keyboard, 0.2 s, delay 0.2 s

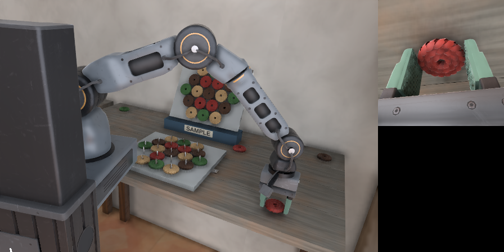R 273 490 667, 1 100 0, -90 1 44, 54. Base. Camera 524, 2 37 93, 100 -6 0

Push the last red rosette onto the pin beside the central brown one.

> a35 r13 w26 x10
